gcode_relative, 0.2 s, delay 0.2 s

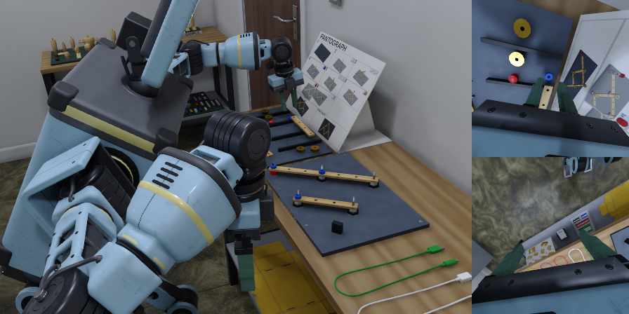R 349 -384 231, 0 -1 -100, 0 100 -1, 110. L 478 622 54, 10 4 -99, 94 33 11, 29. Base. Camera 386 -996 744, -6 88 -48, 100 3 -8

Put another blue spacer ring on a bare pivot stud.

T2 G91 G1 X0.0 Y0.0 Z-14.7
